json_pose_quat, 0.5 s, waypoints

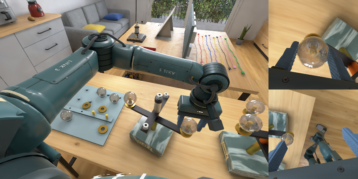R 330 -441 371, -1 -1 -100, -78 -62 1, 110. L 420 -11 177, 0 0 -100, -25 97 0, 57. Base. Head 28 42. Camera 103 39 580, 66 35 -67, 47 -88 0
{"right": {"position": [0.330, -0.441, 0.371], "rotation": [0.006, 0.900, -0.436, -0.004], "gripper": 0.110}, "left": {"position": [0.420, -0.011, 0.177], "rotation": [0.001, 0.128, -0.992, 0.001], "gripper": 0.057}, "base": [0.000, 0.000, 0.000], "head": [0.488, 0.735]}

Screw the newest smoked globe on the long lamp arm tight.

{"left": {"rotation": [0.001, 0.030, -1.000, 0.001], "gripper": 0.052}}
